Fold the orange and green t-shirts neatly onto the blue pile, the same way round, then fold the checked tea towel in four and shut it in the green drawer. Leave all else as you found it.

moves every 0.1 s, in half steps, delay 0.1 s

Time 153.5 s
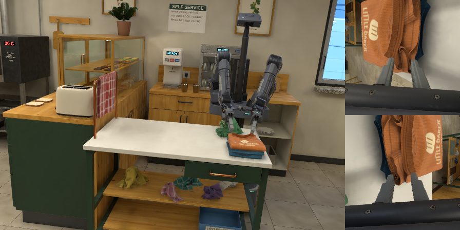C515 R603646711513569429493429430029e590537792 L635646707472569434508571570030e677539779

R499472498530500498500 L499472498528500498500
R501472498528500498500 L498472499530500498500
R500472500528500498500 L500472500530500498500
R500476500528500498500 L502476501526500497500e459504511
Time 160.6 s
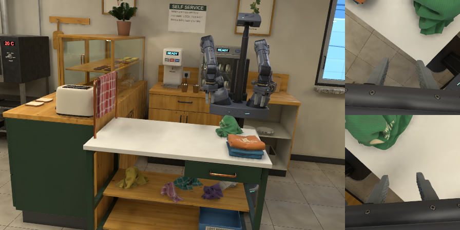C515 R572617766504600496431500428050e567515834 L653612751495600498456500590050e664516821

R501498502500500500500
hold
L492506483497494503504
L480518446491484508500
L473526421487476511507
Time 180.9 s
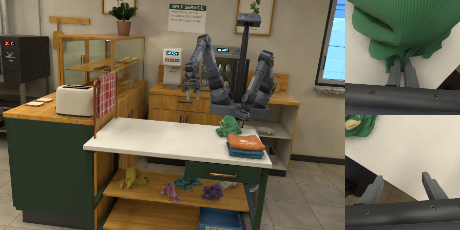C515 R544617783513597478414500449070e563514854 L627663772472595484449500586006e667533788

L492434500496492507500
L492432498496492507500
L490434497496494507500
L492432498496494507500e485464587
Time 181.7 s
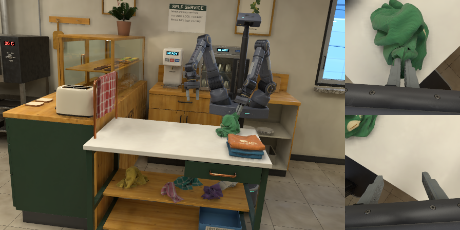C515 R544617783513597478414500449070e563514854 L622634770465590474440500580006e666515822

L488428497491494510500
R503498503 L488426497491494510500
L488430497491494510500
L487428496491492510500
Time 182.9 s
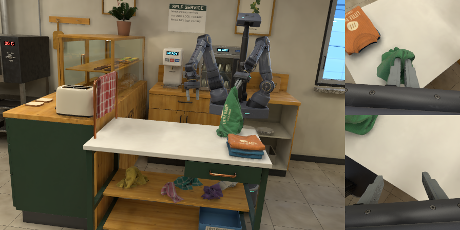C515 R544617783513597478414500449070e563514854 L614587767452573452429500571006e677511858

L500484500
hold
L502500501
L502500501499500502500
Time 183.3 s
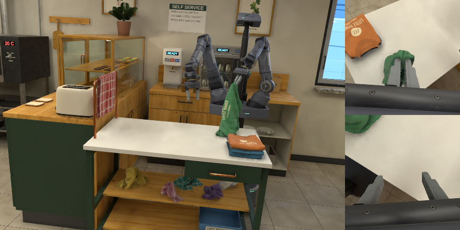C515 R544617783513597478414500449070e563514854 L612581767451571450428500570006e677512861

R506502502499500498500 L504490499498500501500
R520510504491498493500 L506462493494498505500
R534518506484496489500 L507436490491496508500e510504524
R540520505481494488500 L510428488489496509500e509504526
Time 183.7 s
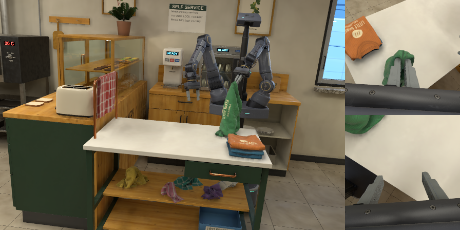C515 R546618783516596475415500448070e563514854 L613578766450569448428500569006e679512861

R540520505481494488500 L510426488489496509500
R538520505481496486500 L508426486489494509500
R538522505481496486500 L508426486489494509500
R540522505481496488500 L508426486489496509500
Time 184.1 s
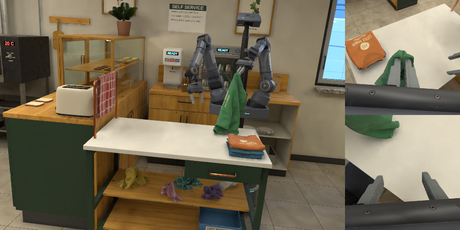C515 R554623784526589462417501445070e563514855 L614562763448562441425500566006e681513866

R540520505481494488500 L508426486489496509500
R538520505481494488500 L510428486489496509500
R538522505481496486500 L508428486489494509500
R537526502485496487500 L509432484491494508500
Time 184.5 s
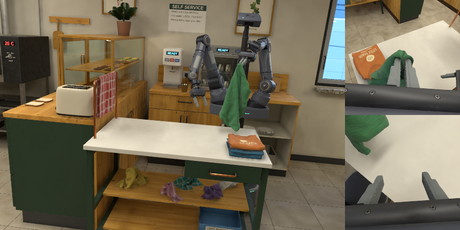C515 R564628785536579450419500442070e560515849 L616544760446552434423500564006e683513869

R533530501486494490500 L508434486492496506500e489504503
R533530501486494490500 L510436486492496506500
R533530501486496490500 L508434486492494506500
R533530501486496490500 L508436486492494506500
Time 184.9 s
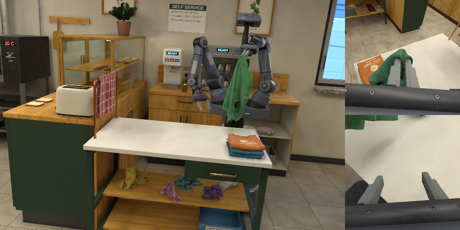C515 R570634785544571444421501439070e554519842 L617532757446546430421500561006e681514869

R533530501488496492500 L508440488492496506500
R528524504493496494500e445538497 L509456492494498505500
R520516504495496494500e430540542 L508470494495498503500
R513510504e427546564 L505476497
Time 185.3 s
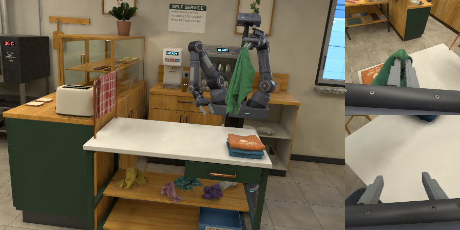C515 R577641785550563440423501437070e544527835 L618520753446541426419500559006e679513867

R517514507497496495500e425558572 L502476499498498501500
R514508502495498496500e426570583 L505476497497498503500
R509508496490500497500e426588589 L506468493494498505500
R520516497488498492500e423618586 L512450489493496504500
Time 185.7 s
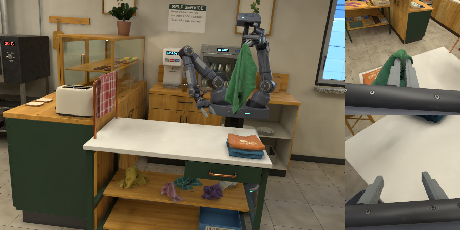C515 R579644785553560440424502435070e528540851 L619515753447539425418500558006e678513867

R521516498490498493500e444608563 L509452490494496505500
Re475556535 L506474495
R506500502498500499500
R504500501
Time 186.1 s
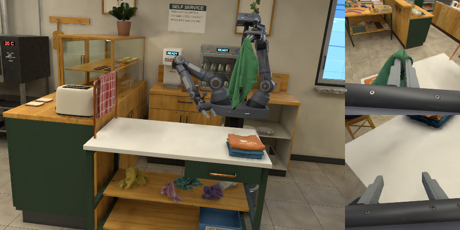C515 R582646784555553436424500434070e517559865 L619507751447535422417500556006e677513865

hold
hold
hold
L504500501
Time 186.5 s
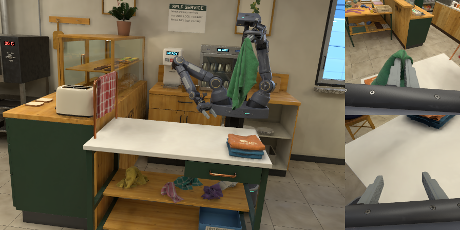C515 R582647784556553436424500434070e516560866 L620507750447534422417500556006e677513865

hold
hold
hold
R502496501 L503496503
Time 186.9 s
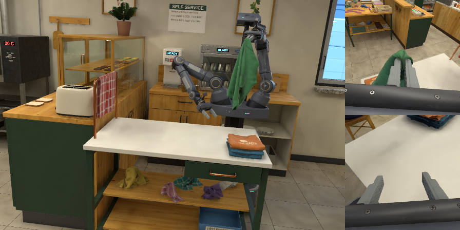C515 R582647784556553436424500434070e516560865 L620507750447534422417500556006e677513865

R502486501e502482494 L503486503e498490501
R502470501e502466494 L504470501e498472501
R501456502e502454499 L504456501e498460499
R501450502e506446500 L504450501e497458497
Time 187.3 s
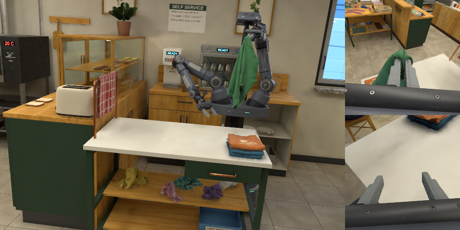C515 R582643784556553436424500434070e517556865 L620503751447534422417500556006e677510865

R502450501e505448497 L502450501e497458497
R502456501e501456498 L502456501e498458499
R502462501e496466501 L503462503e501458502
R502472501e491480502 L503472503e503462505
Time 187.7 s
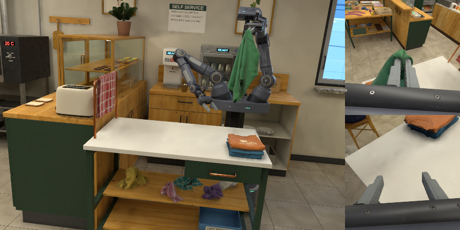C515 R582632784556553436424500434070e517543865 L620492750447535422417500556006e677499865

Re493496502 Le503480503
hold
hold
hold
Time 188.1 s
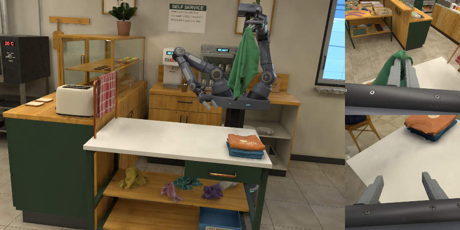C515 R582630784556553436424500435070e516543865 L620490751447535422417500556006e677496865

hold
hold
B500494500
B500485500
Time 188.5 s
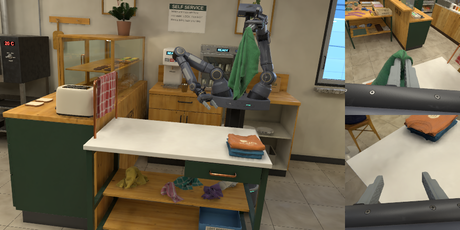C515 R582630784556553436424500434070e517542865 L620490751447534422417500556006e677496865

B500474500
B500463500
B500455500
B499447500
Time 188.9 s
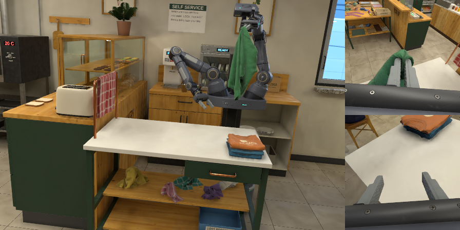C515 R573630786555553436424500435070e506542866 L610490752447534422417499556006e667496866

B499441500
B500436500
B500434500
B500434500
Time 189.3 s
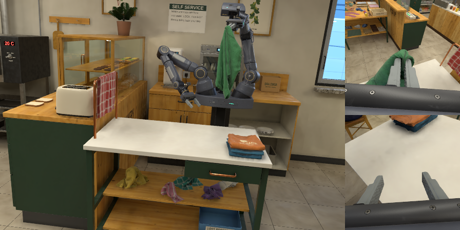C515 R543630790555553436424500435070e474542871 L581490756447534422417500556006e635496871

B500435500
B499438500
L508498500 B499441500
B500449500
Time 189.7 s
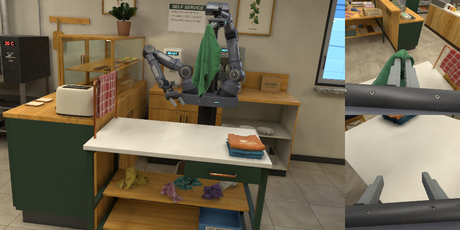C515 R519630793556553436424500434070e453542874 L556490759447534422417500556006e613496874

B500456500
B500465500
B500476500
B500486500
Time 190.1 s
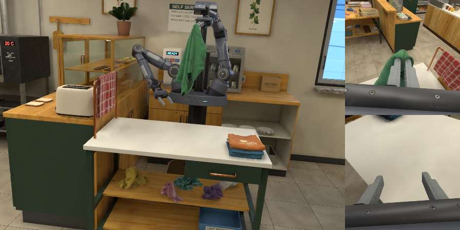C515 R499630796556553436425500434070e433542877 L536490762447535422417500556006e594496877

hold
hold
hold
hold
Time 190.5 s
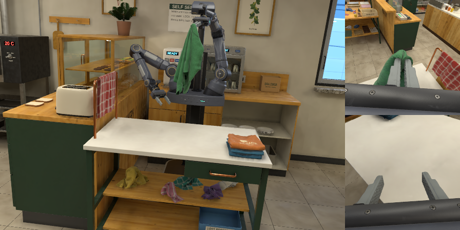C515 R496629797556553436425500434070e430543877 L534490763447534422417499556006e591496877

hold
hold
hold
L504498501
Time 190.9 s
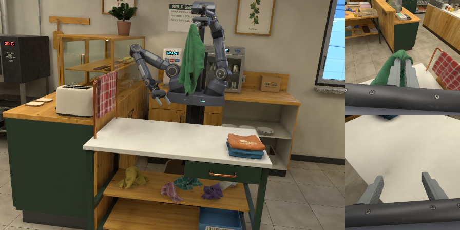C515 R496630797556553436424500434070e430542877 L533490763447534422417500556006e590496877

hold
hold
hold
hold
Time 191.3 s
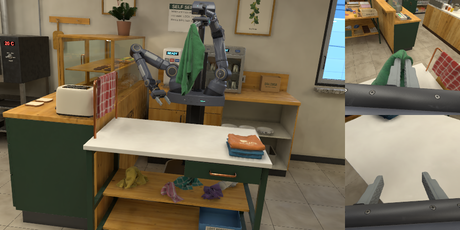C515 R496630797556553436424500434070e430542877 L533490763447534422417500556006e590496877

hold
hold
hold
hold
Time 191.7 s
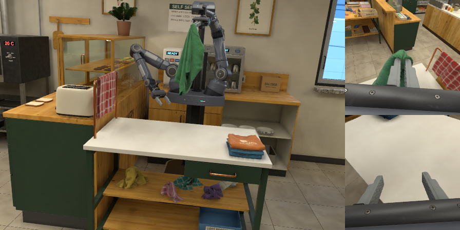C515 R496630797556553436424500434070e430542877 L533490763447534422417500556006e590496877

hold
hold
hold
hold
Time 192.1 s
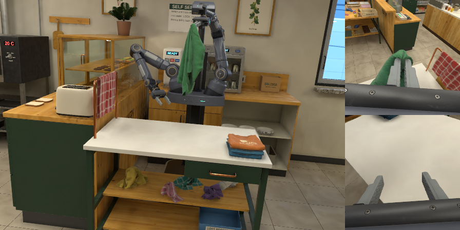C515 R496630797556553436424500434070e430542877 L533490763447534422417500556006e590496877

hold
hold
hold
hold
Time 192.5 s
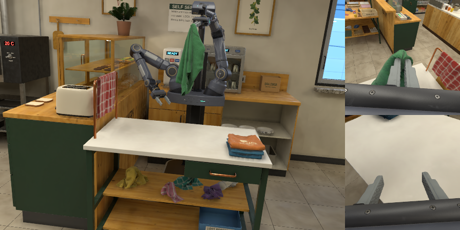C515 R496630797556553436424500434070e430542877 L533490763447534422417500556006e590496877

hold
hold
hold
hold
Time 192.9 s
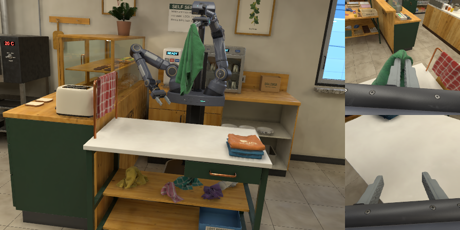C515 R496630797556553436424500434070e430542877 L533490763447534422417500556006e590496877

hold
hold
hold
hold
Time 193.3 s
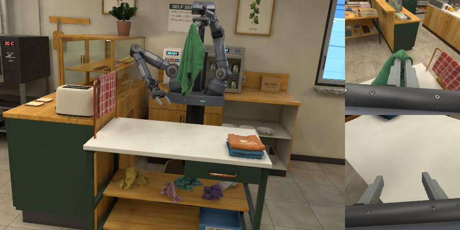C515 R496630797556553436424500434070e430542877 L533490763447534422417500556006e590496877

hold
hold
hold
hold
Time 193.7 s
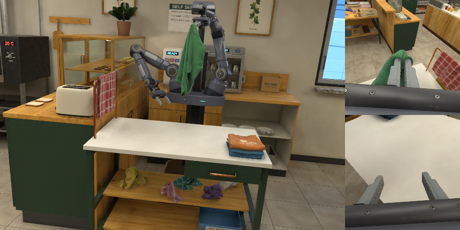C515 R496630797556553436424500434070e430542877 L533490763447534422417500556006e590496877

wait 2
R501492475497488497500e508478452 L503518503
R502484449494478492500e513462410 L503538503
R505480439495472490500e517466403 L504544499
R505478441495472490500 L504544501
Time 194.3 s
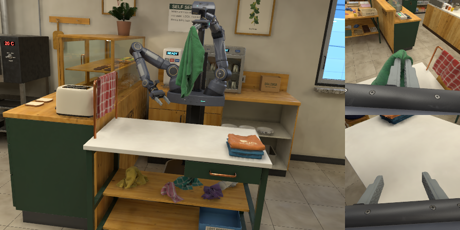C515 R496628789564549441432501427070e431538867 L533495763447534422417500556006e591496878

R502478442494472492500 L501542502
R502478442494472492500 L501544504
R505480441495472490500 L503544503
R505480441495474490500 L503542503
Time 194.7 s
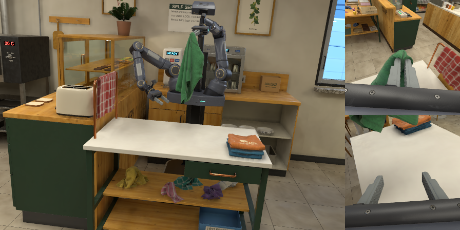C515 R496623775580541457452502412070e435537847 L533506763447534422417500556006e594496880

R505480441492474491500 L503542503
R503482447494476492500 L503540503
R503488468495484494500 L503524503
R503494490
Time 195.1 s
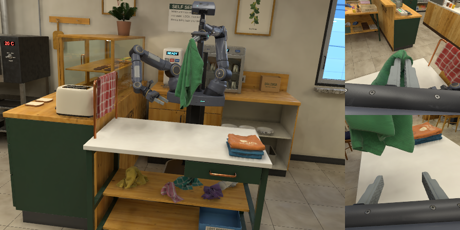C515 R496620764589534470468500405070e436543836 L533514762447534422417500556006e597496880

L505498506
hold
hold
hold
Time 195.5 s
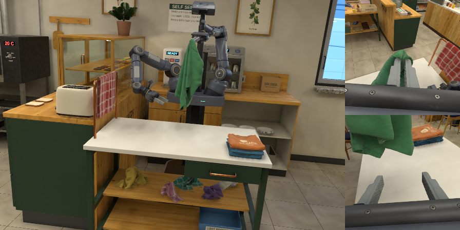C515 R496619764589534470468500405070e436543836 L533514763447534422417500556006e597496880

hold
R524496488500500500497
R545494473
R553494467
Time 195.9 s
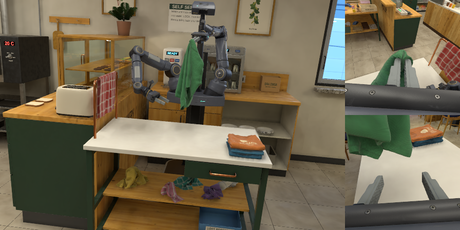C515 R499619762589534470468500405070e436543835 L533514763447534422417500556006e597496880

R551494467
R551492469
R552494471
R548502478
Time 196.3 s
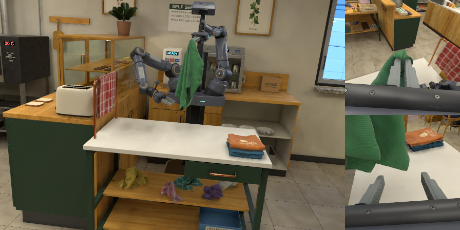C515 R510618754589534470468500405067e439545828 L533514763447534422417500556006e597496880

R540508484
R539512488500500500497
R538512490
R538512490e514512475
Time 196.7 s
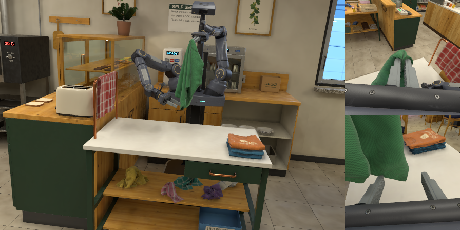C515 R519621750589534470468500405067e442549821 L533514763447534422417500556006e597496880

R538512490
R538514490
R534512491
R522506496
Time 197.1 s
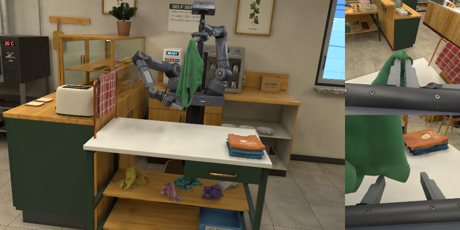C515 R526623748589534470468500405064e444552817 L533514763447534422417500556006e597496880

hold
hold
R501498502500500500490 L501498502
hold
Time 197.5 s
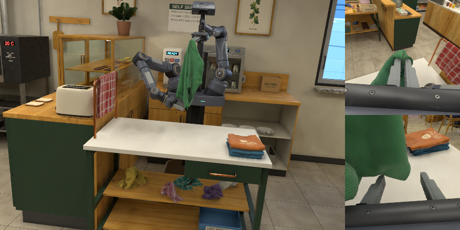C515 R528624747589534470468500405064e444553815 L533514763447534422417500556006e597496880

hold
hold
R501498502499500502489
hold
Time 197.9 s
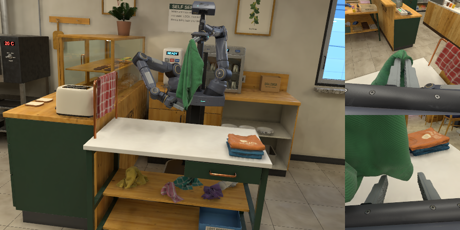C515 R528624747589534470468500405047e444553815 L533514763447534422417500556006e597496880

hold
R502498501500500500490
hold
R502500501500500500497
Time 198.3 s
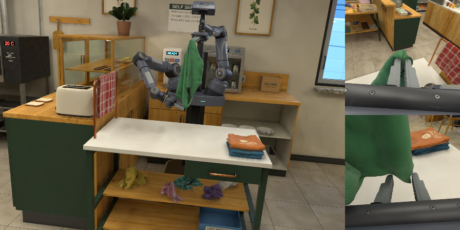C515 R528624747589535470468500405033e445552815 L533514763447534422417500556006e597496880

R501500502
R501498502
R501498502500500500490
R501498502500500500490
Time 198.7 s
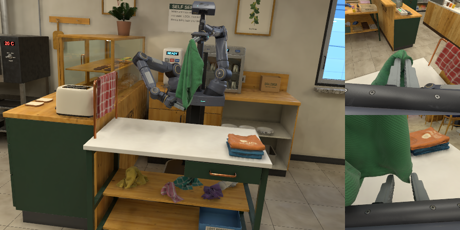C515 R528624747589535470468500405023e445553815 L533514763447534422417500556006e597496880

hold
R502498501
R502498501500500500490
hold
hold
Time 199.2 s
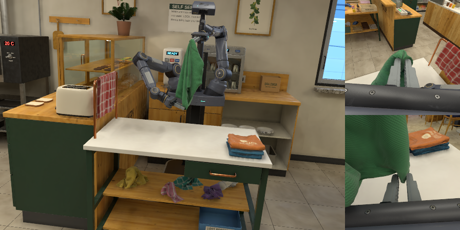C515 R528624747589534470468500405010e445553815 L533514763447534422417500556006e597496880

hold
R501498502500500500495
R501498502500500500495
hold
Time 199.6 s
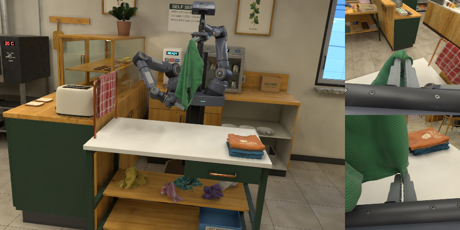C515 R528624747589534470468500405003e445553815 L533514763447534422417500556006e597496880

hold
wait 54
R481484509501506502500 L523510498501502498500
R458468515502512507500 L545522494502502499500
R451462519502514507500 L556526495502502499500
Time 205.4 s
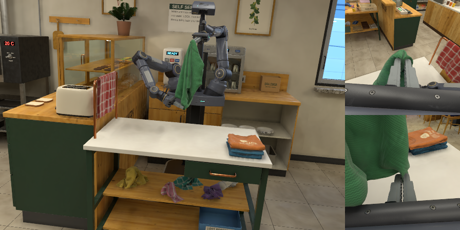C515 R525622748588536468465501406003e444551817 L536516762447535423418500557006e598496879

R451462519502514507500 L556526495503502497500
R451464517502514507500 L552526494505502497500
R449462519502514507500 L552526492505502497500e532498490
R451462519503514505500 L552524492502502499500e511500497
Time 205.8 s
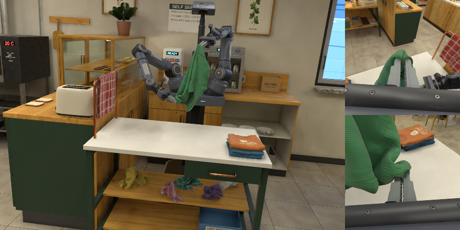C515 R513614752581541459455500411003e441539828 L547522760446539425419500558006e609494876

R451462517503514505500 L552526494502502499500e499500502
R451464517504512507500 L552526494503502497500e498500499
R453462518504512507500 L552526494503502497500e501500496
R466454517505512506500 L545532496505502497500e500498494
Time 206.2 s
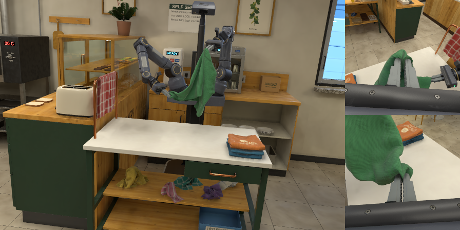C515 R501605756574547452445500416003e445525842 L560529758446542427420500560006e611494876

R477444514505514506500 L536536498505502497500e496498491
R483440514505514506500 L534536497506500495500e493496490
R485440515505512506500 L536538498506500495500e493496490
R485440515505512506500 L536538498506500495500e491496487
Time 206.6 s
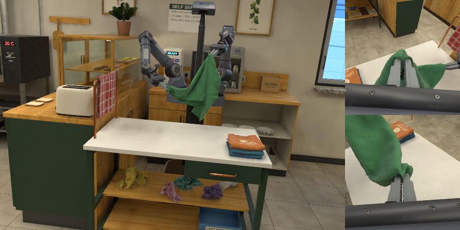C515 R497594759568551447438501422003e451515849 L566536757446546429420500561006e611494874

R483440514505512506500 L534538497505502497500e492498485
R483440514505512506500 L534536497505502497500e490498483
R483440514505514506500 L534538497506500495500e490496483
R485440515505514506500 L532538499506500495500e491496481
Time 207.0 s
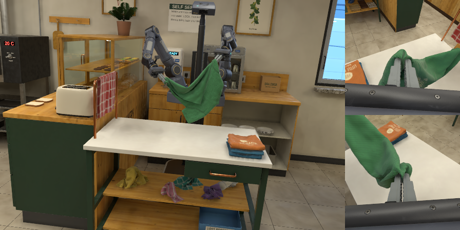C515 R493581762560556443430501428003e462505859 L573545755447550432421500561006e609493871

R485440515507512506500 L534538499505502497500e492496479
R485440515507512506500 L534536499505502497500e492496477
R482438513505512506500 L534538497506500495500e497496474
R483440514505512506500 L534538497506500495500e512496474
